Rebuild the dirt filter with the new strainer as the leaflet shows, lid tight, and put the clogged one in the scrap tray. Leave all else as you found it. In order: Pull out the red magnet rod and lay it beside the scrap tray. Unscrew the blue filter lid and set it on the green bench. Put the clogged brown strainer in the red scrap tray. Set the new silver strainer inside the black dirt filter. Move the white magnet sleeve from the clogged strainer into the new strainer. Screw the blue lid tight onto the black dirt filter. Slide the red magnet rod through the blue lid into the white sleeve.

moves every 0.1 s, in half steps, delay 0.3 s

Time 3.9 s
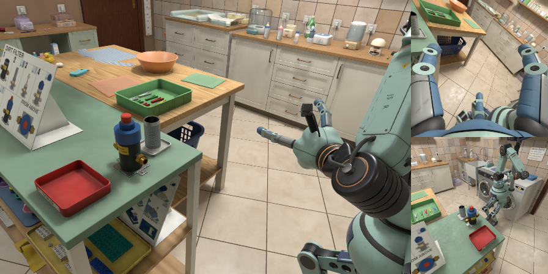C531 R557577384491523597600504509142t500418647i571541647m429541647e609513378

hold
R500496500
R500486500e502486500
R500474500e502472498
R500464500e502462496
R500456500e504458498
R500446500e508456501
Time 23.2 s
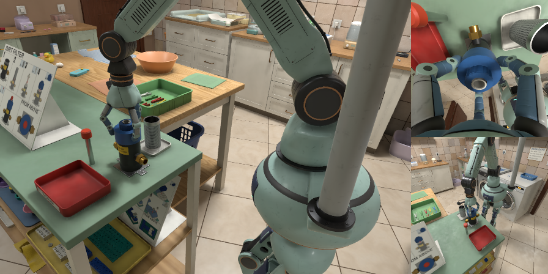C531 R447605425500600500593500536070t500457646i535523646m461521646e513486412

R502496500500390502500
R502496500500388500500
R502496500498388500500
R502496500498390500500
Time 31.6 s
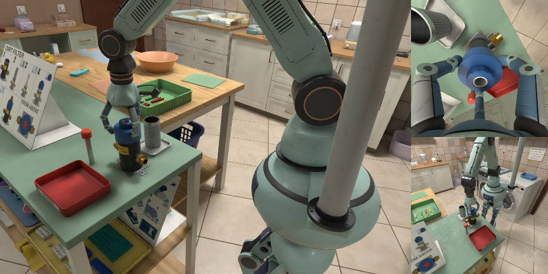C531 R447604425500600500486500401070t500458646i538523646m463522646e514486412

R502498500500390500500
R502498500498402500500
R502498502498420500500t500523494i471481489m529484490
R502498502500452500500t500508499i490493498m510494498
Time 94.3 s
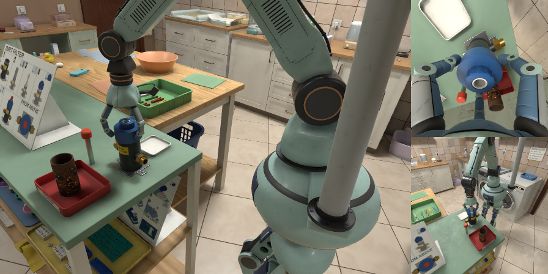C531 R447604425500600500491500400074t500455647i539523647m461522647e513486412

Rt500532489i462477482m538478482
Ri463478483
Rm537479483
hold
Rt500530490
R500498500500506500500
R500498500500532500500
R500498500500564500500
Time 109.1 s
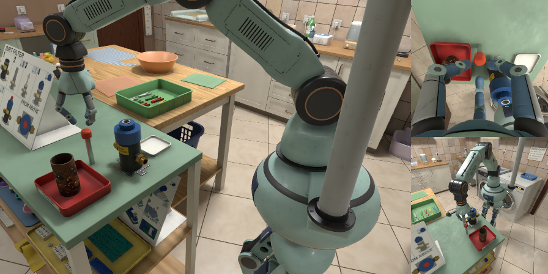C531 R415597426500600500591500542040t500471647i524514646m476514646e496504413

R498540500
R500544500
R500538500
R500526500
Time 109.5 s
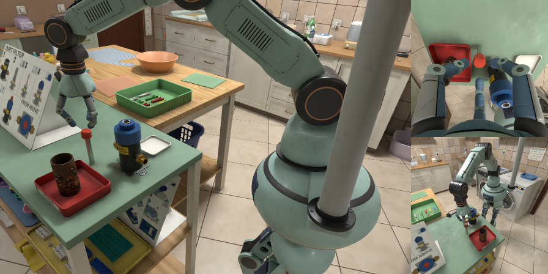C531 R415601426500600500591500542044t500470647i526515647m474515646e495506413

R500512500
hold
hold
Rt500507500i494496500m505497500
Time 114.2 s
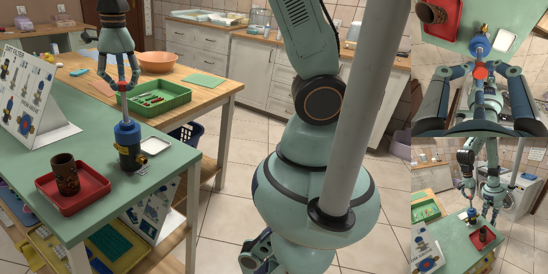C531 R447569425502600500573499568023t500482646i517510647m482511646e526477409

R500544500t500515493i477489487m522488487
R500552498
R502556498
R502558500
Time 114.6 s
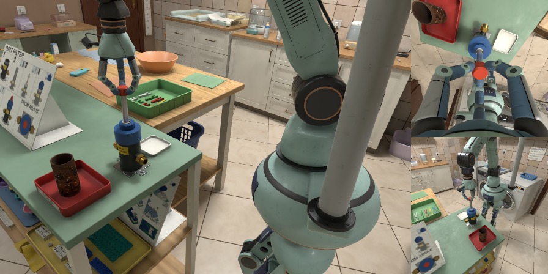C531 R447574425502600500573499568023t500482646i517510647m482510646e524478410

R500554500
R500550500
R500536500
R502526500t500512495i483491491m517491491
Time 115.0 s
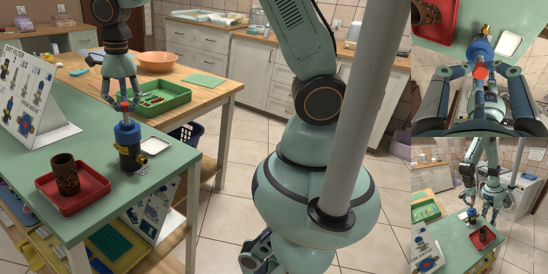C531 R447587425502600500573499568023t500482646i517510647m482510646e520481411

R500512500t500504498i494497497m506497497
Rt500499500i501501500m499500500
Rt500497500i503502500m497501500
Rt500495500i504502500m496502500
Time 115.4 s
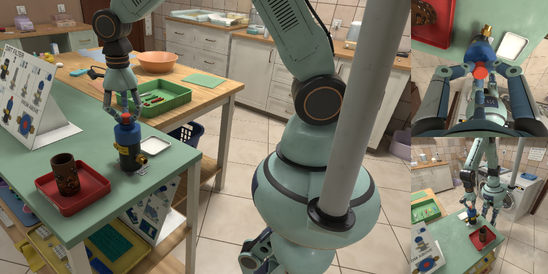C531 R447593425502600500573499568024t500481646i517510647m481511646e517483411

Rt500489500i509505500m492505500
Rt500491500i507504500m494504500
Ri504502500m497502500
hold
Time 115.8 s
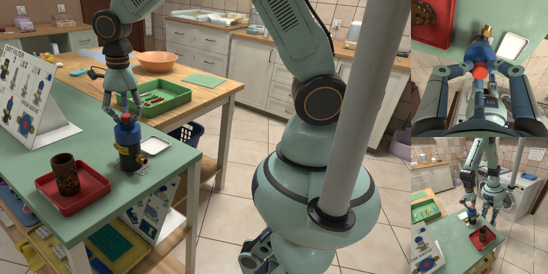C531 R447593425502600500573499568039t500473646i524514647m475514647e517483411

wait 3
R500486500
R502468500
R504444500501500506500
R508428499503498512500
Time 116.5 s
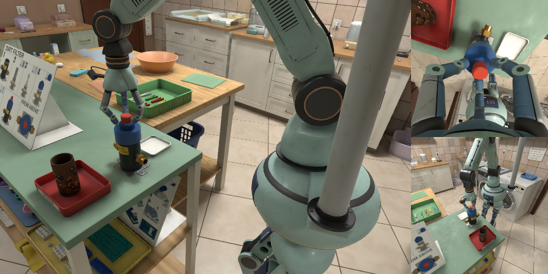C531 R447593425502600500573499568044t500470646i526515647m474515647e518482411

R518422496505498522500
R528426495506498532500
R537434494508498537500
R545440493509498541500
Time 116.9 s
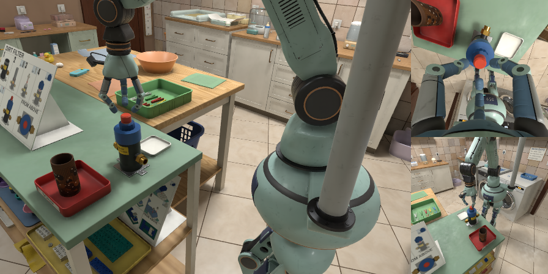C531 R448578425492600502572504569044t500470646i526515647m474515647e529475409

R551450492509498539500
R553456492509498539500
R557458489509496539500
R559462489508498535500
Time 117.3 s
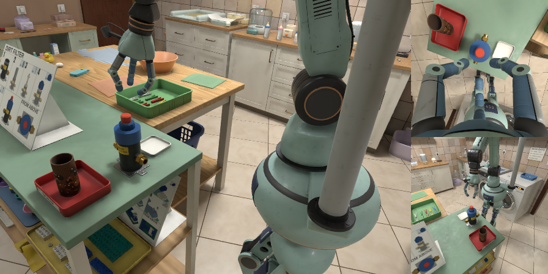C531 R457564423463593508567521571044t500470646i526515647m474515647e556466404

R557470491507500527500
R549478492504498520500
R537484494504498514500
R526490495503500508500
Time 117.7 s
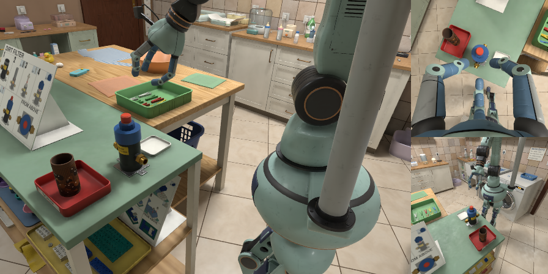C531 R468556421441580512560532573044t500470646i526515647m474515647e582465399

R512496499
R502498500
hold
hold
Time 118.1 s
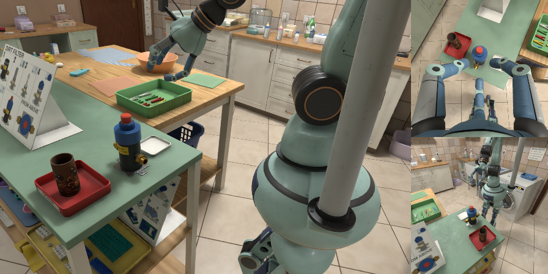C531 R475553420434574514556536575044t500470646i526515647m474515647e593467397

hold
hold
hold
hold
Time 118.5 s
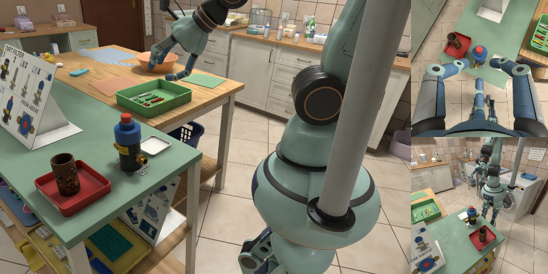C531 R475553420434574514556536575044t500470646i526515647m474515647e593467397

hold
hold
hold
hold
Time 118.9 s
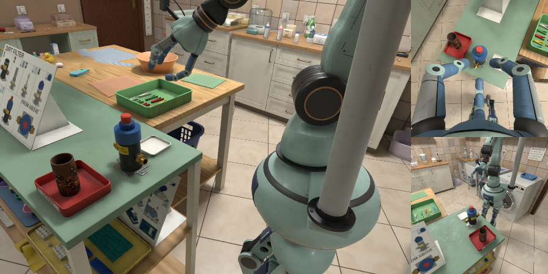C531 R475553420434574514556536575044t500470646i526515647m474515647e593467397

hold
hold
hold
hold
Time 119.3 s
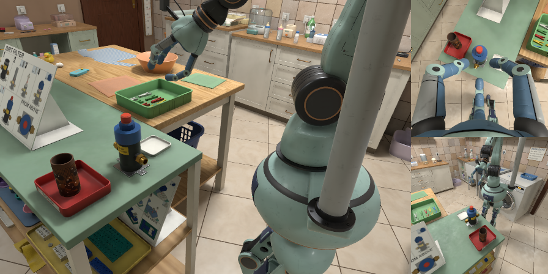C531 R475553420434574514556536575044t500470646i526515647m474515647e593467397

done
